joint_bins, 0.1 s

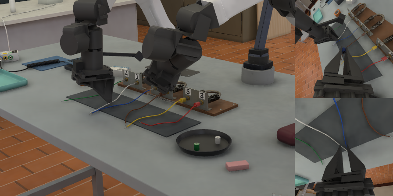R joints 12 37 76 65 92 34, 450 -200 850, 5 -3 -100, 38 92 -1, 17. L joints 25 42 67 52 35 67, 425 -45 960, -17 -82 -55, -61 53 -59, 11. Camera 1302 758 1293, -68 -65 -33, -68 73 -4

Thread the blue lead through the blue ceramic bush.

128 128 128 126 128 129 57 128 128 128 128 128 128 25
